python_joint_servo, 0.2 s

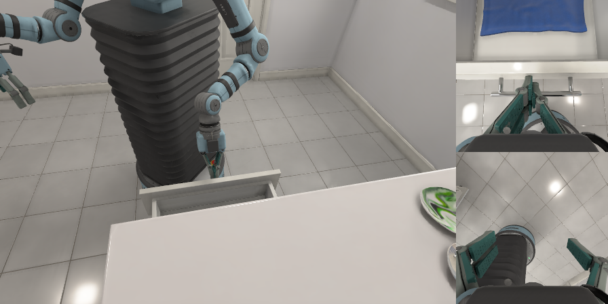R joints 34 0 81 0 -115 0, 454 -212 811, 0 0 -100, 0 -100 0, 120. L joints -25 29 102 4 -61 59, 253 413 658, 31 31 -90, 70 -71 -1, 0. Torso joints 326. Camera 631 682 1270, -59 -35 -73, -54 84 4
right.servo_j([0.589, -0.001, 1.419, -0.001, -2.007, 0.000])
right.gripper.move(0.120)
left.servo_j([-0.433, 0.500, 1.777, 0.068, -1.063, 1.030])
left.gripper.move(0.000)
torso.move(0.326)

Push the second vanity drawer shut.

right.servo_j([0.591, -0.002, 1.415, -0.003, -2.006, 0.000])
left.servo_j([-0.346, 0.503, 1.650, -0.006, -0.971, 1.063])
